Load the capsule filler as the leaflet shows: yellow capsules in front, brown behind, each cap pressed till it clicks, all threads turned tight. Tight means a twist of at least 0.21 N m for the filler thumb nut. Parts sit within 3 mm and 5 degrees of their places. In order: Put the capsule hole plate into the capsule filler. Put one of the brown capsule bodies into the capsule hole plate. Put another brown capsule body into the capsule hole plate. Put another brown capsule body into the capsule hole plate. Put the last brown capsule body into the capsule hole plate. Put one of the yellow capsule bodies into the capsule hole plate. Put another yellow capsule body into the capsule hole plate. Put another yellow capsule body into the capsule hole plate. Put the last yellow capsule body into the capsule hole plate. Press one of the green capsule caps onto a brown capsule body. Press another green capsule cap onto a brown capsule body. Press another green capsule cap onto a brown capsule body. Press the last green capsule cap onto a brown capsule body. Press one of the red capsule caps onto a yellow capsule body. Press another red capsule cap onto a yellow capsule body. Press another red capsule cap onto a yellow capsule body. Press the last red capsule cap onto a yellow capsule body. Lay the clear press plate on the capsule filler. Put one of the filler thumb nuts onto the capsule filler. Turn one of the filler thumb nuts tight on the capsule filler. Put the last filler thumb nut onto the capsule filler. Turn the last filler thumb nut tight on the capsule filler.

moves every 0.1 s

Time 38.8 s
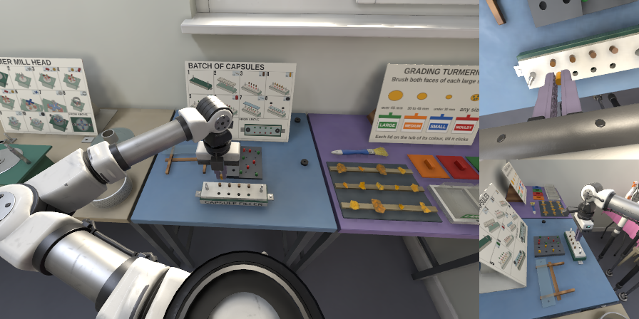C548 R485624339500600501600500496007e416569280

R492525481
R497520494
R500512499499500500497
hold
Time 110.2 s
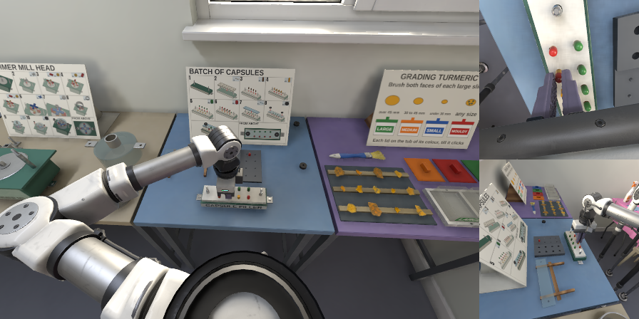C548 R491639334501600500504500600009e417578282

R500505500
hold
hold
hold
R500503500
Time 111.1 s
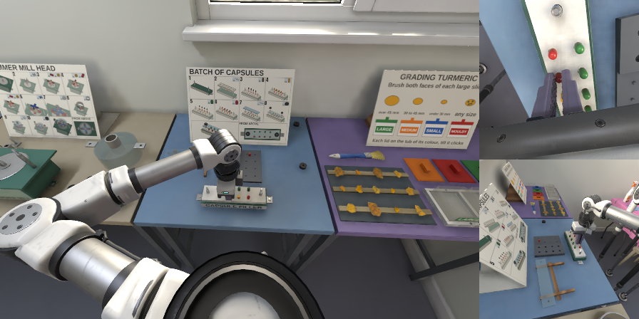C548 R491641334501600501504499600009e417580282

hold
hold
R500504500
R500501500499500500506
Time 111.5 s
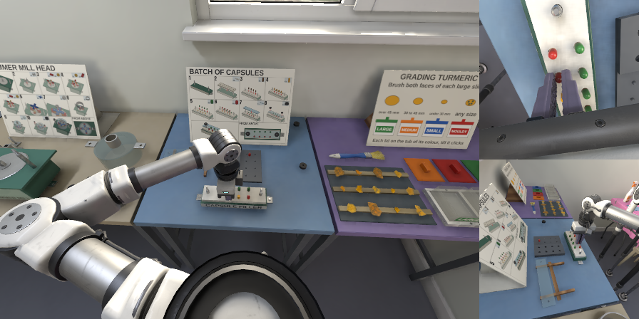C548 R491640334501600500504500600009e417579282

R500501500
hold
hold
R500499500
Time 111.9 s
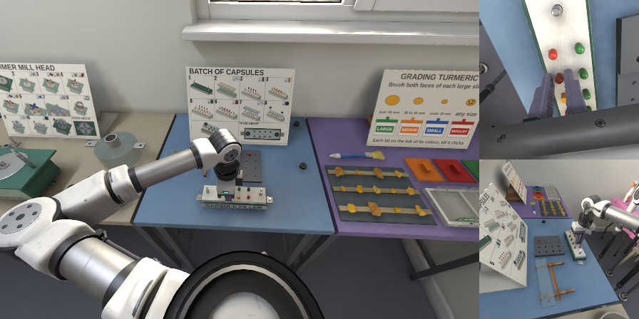C548 R491641334501600500504500600015e417579282

R500492501
R501485503
R505479512
R509478525
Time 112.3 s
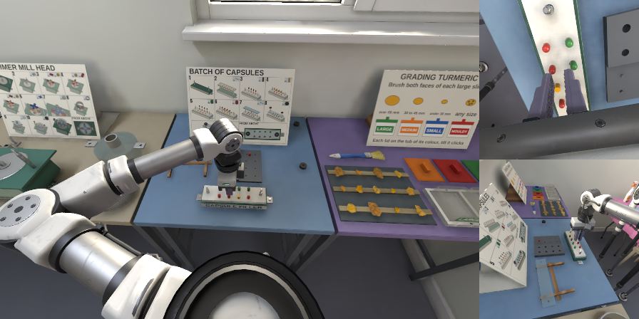C548 R493634338501600500504500600015e418576284

R513485537
R516494544
R517498547e523501538
R517500547e524502536
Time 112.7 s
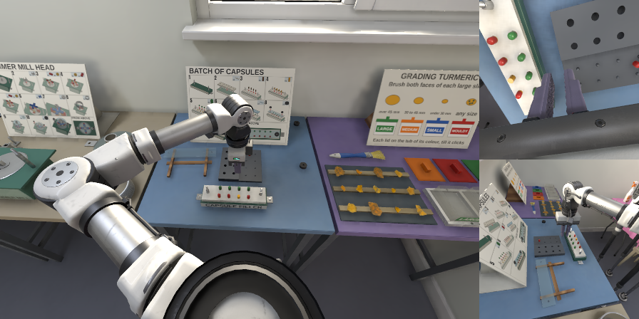C548 R499630357501600499504501600015e426573300

R517500547e526501533
R517500547e528499532
R517501547e530500531
R516504546
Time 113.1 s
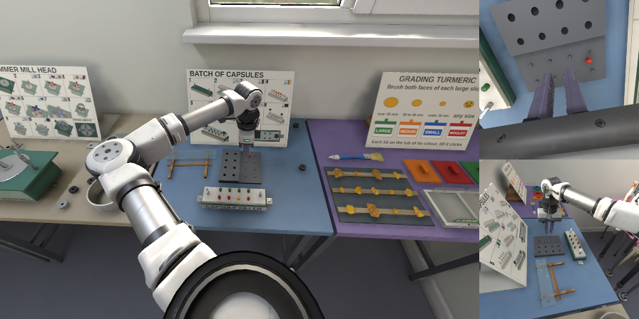C548 R506633377501600499504501600015e439575314

R513517537
R509527526
R505528513
R501521505
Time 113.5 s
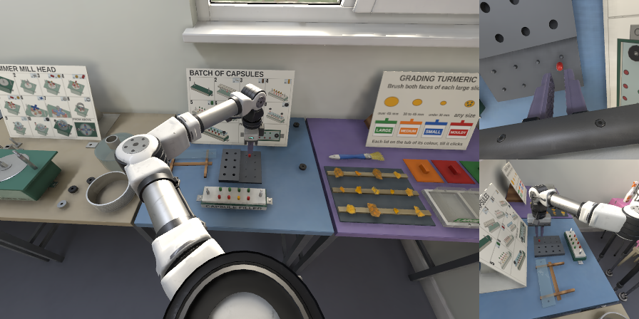C548 R510642386500600499504501600015e447579321

R499512500
hold
hold
hold
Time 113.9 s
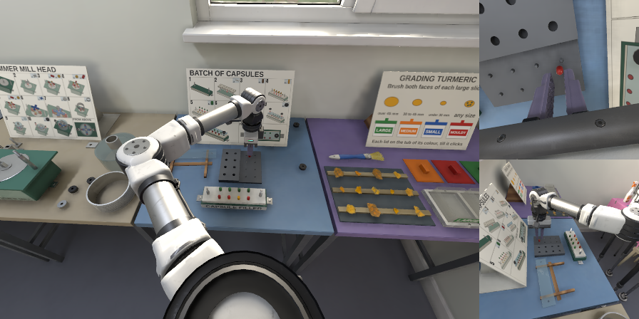C548 R510644386501600500504500600015e447581321

R500505501
R500510501
R500512500
R500511500
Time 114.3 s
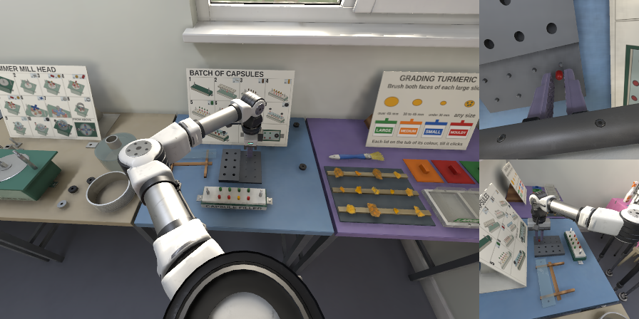C548 R510648386500600500504500600015e448582321

R500507500
hold
hold
R500500500501499500495
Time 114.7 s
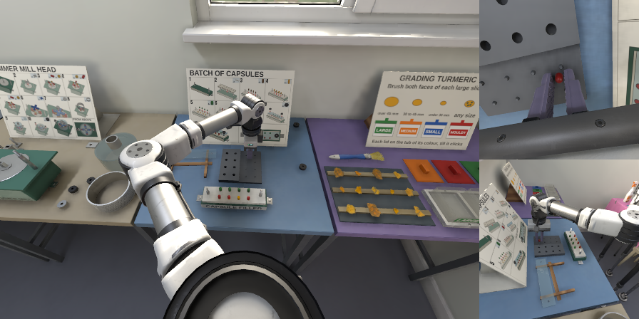C548 R510649386501600500504500600015e448583321

hold
R500500500500500500495
hold
R500500500500500500497
hold
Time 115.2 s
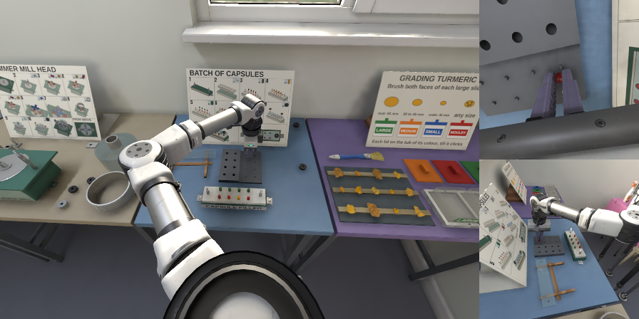C548 R510649386501600500504500600010e448583321

hold
hold
hold
R500500500500500500497
R500498500
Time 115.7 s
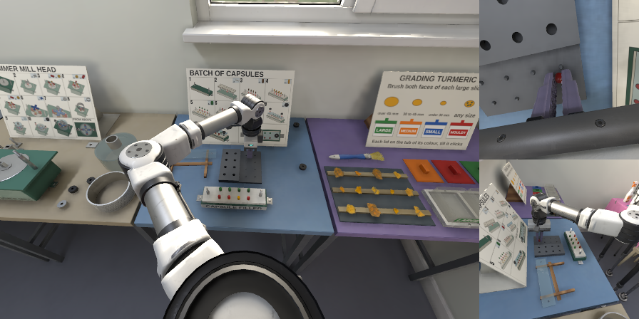C548 R510649386501600500503500600009e447583321

R500492500
R500484500
R499472497
R498463491
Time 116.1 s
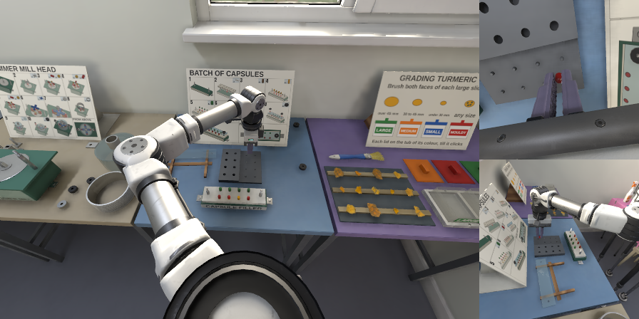C548 R509640385501600501503499600009e447579321

R495466477
R493476464
R491488456
R490496452e474501474
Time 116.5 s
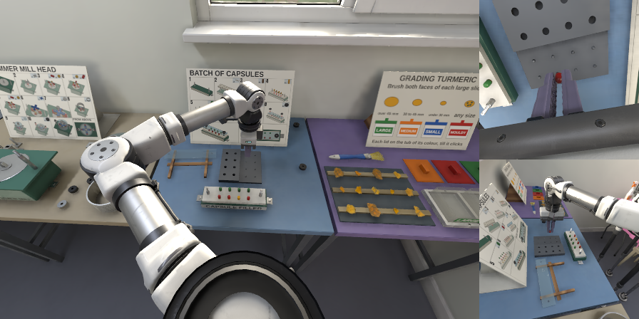C548 R506631370501600501503499600009e438574313

R490500451e474504472
R490501450e476503472
R490502450
R490502451
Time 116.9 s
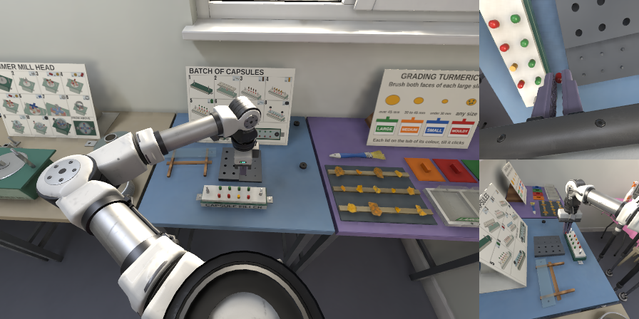C548 R502629348501600501503499600009e427573301

R490505453
R491511458
R495515474
R498517488
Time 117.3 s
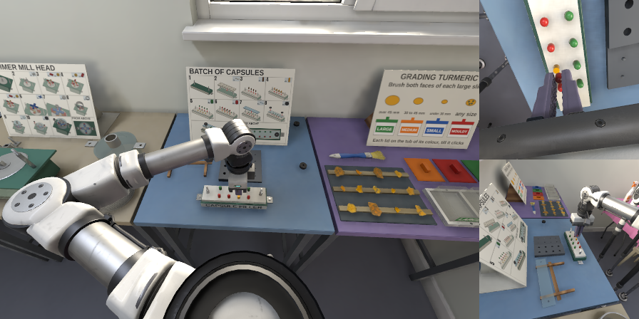C548 R499634334501600501503499600009e420575290

R500511496
hold
R500500500
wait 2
R500502500
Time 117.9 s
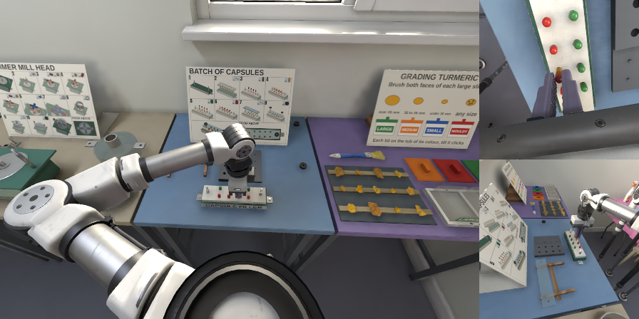C548 R499636333501600500503499600009e420576289

R500505501
R500507501
R500507500
R500504500
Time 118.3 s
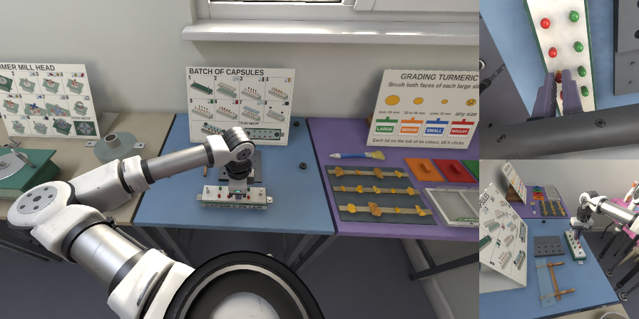C548 R499639333501600500503500600009e420577289

hold
hold
R500504500
R500507500
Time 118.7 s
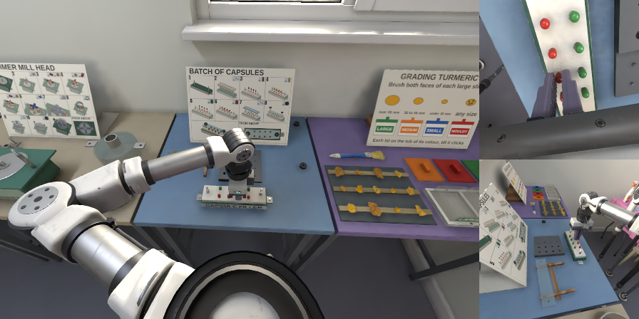C548 R499640334501600500503499600009e420578289

R500508500
R500509500
hold
hold
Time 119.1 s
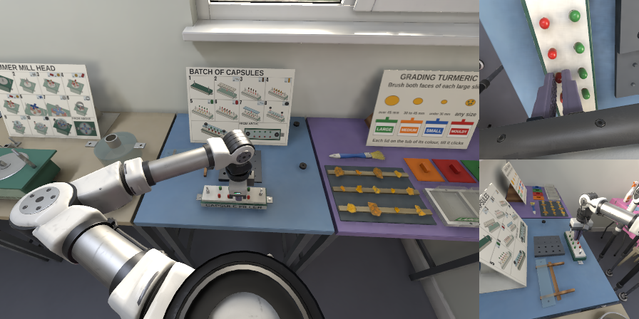C548 R499641334501600501503499600009e420578289

hold
R499504500
R499501500499500501506
R500501500
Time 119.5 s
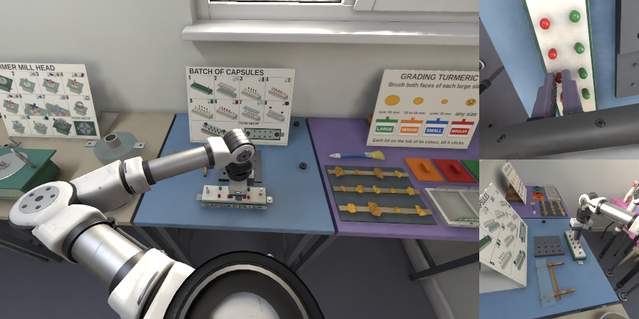C548 R499640333501600500504500600009e420578289

R500501500
hold
hold
hold
R500498500
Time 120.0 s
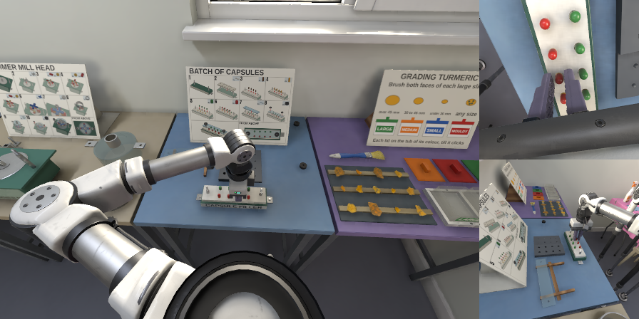C548 R499641333500600500503500600015e420578290

R500491500
R497483502
R487479512
R475479523500499500540
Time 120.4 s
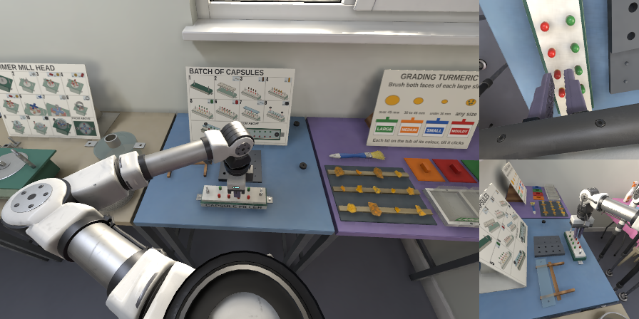C548 R497634336500600500504500600015e420574289

R465486531500499500540
R461495536500499499540
R460500537500499500540
R460500537500498500540e500503499
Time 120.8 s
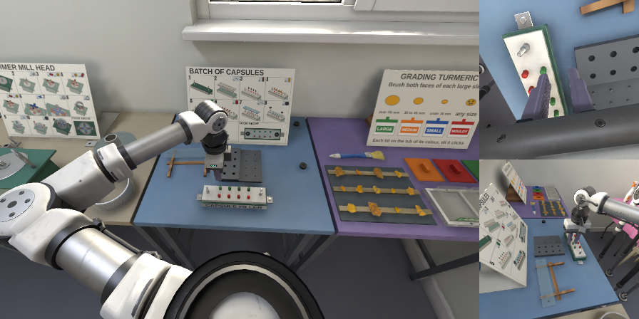C548 R481631350501600500502500600032e418572285

R460500537501498500534
R459500537
R459499537500499501500
R460500537
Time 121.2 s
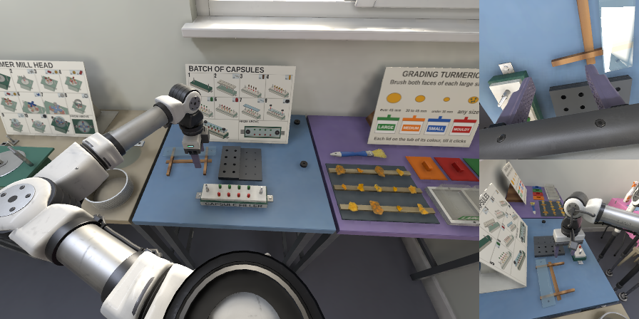C548 R463628366501600500499500600066e419571287

R460500538501499500500
R460501537501498500500
R462505535
R466510532
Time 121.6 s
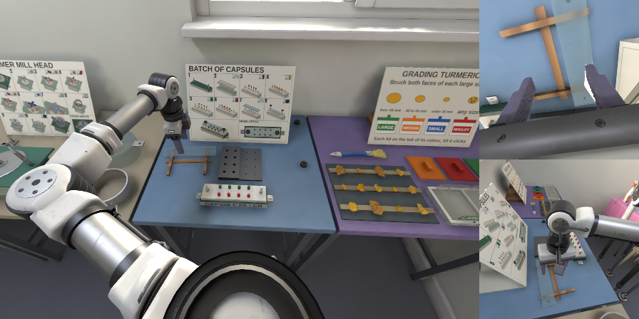C548 R445629382501600500497500600066e423571295

R478516521501499501500
R490519510
R498513503
R500505501
